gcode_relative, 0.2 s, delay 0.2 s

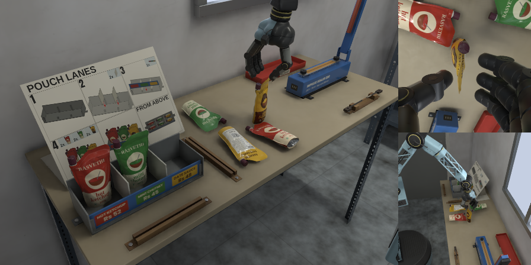R 670 -300 193, 14 1 -99, 99 8 14, 34, tips 0 -29 175, 30 27 178, 0 28 178, -30 28 178. Base. Camera 197 632 642, 52 -64 -56, -78 -63 0

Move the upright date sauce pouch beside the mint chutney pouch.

G91 G1 X0.6 Y-0.7 Z-16.0 A0.0 B0.0 C0.0 S30.3
M100 (thumb) 0.0 1.5 0.9
M100 (index) 0.0 -1.3 0.0
M100 (middle) 0.0 -1.9 -0.1
M100 (ring) 0.0 -1.9 -0.1
